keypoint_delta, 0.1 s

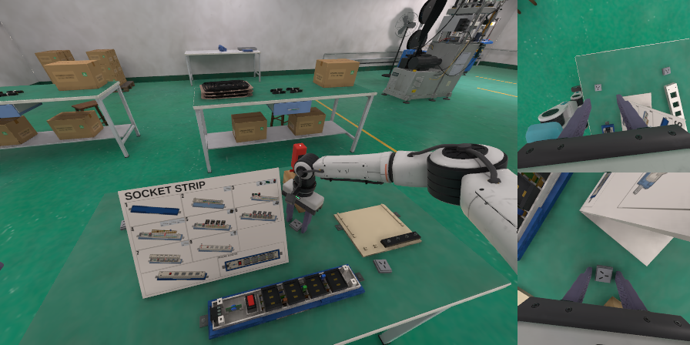R 139 575 438, 0 100 0, -69 0 72, 56. L -397 283 104, 0 100 0, -24 0 97, 61. Base. Camera 1391, 0 61 79, 100 0 0

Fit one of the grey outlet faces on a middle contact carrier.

R500500500472500529528500471 L500500500500500500500500500 B500500500
